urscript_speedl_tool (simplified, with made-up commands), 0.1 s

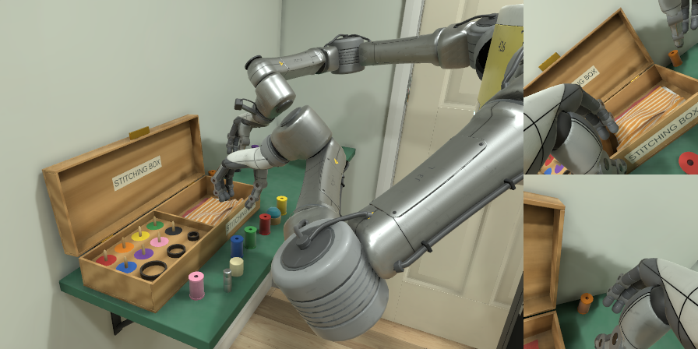R -64 373 1025, -27 96 -3, -33 -6 94, 37, tips 14 24 134, 25 78 135, 7 78 135, -11 78 132. L -40 380 764, -17 98 9, 87 20 -46, 36, tips 14 -25 134, 25 -77 135, 6 -77 135, -12 -77 132. Base. Camera 498, 1 39 92, 100 -3 0

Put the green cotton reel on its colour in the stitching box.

right: speedl(in_tool([0.025, 0.050, 0.040, -0.19, 0.14, 0.45]), a=5)
right: rq_move(162)
right: set_thumb([0.000, 0.000, 0.000])
right: set_index([0.000, 0.000, 0.000])
right: set_middle([0.000, 0.000, 0.000])
right: set_ring([0.000, 0.000, 0.000])
left: speedl(in_tool([0.007, 0.051, 0.002, 0.05, -0.02, -0.03]), a=5)
left: rq_move(161)
left: set_thumb([0.000, 0.000, 0.000])
left: set_index([0.000, 0.000, 0.000])
left: set_middle([0.000, 0.000, 0.000])
left: set_ring([0.000, 0.000, 0.000])
set_base([0.000, 0.000, 0.00])
